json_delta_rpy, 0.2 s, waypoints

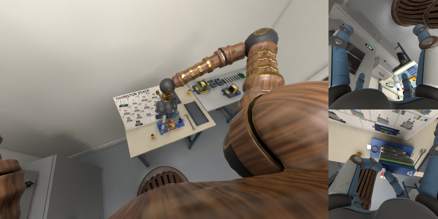R 484 -198 180, -1 1 -100, -55 -84 0, 14, tips 0 -17 163, 146 0 158, 0 17 163, -146 0 158. L 128 526 514, 0 0 -100, 0 -100 0, 195, tips 0 110 179, 110 0 179, 0 -110 179, -110 0 179. Base. Head -22 55. Camera 103 -27 855, 53 -22 -82, -38 -93 0

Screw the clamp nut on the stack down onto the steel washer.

{"right": {"position": {"x": 0.6, "y": 0.2, "z": -0.1}, "rotation": {"roll": 0.1, "pitch": -0.1, "yaw": -0.4}, "grip": 0.04, "thumb": {"thumb_x": 0.0, "thumb_y": 5.0, "thumb_z": 0.0}, "index": {"index_x": -0.3, "index_y": 0.0, "index_z": 0.4}, "middle": {"middle_x": 0.0, "middle_y": -5.0, "middle_z": 0.0}, "ring": {"ring_x": 0.8, "ring_y": 0.0, "ring_z": 0.3}}, "left": {"position": {"x": -0.4, "y": 0.3, "z": -0.2}, "rotation": {"roll": 0.0, "pitch": -0.1, "yaw": 0.0}}, "base": {"forward": -0.1, "left": -0.3, "turn_left": 0.0}, "head": {"pan": 0.1, "tilt": 0.0}}
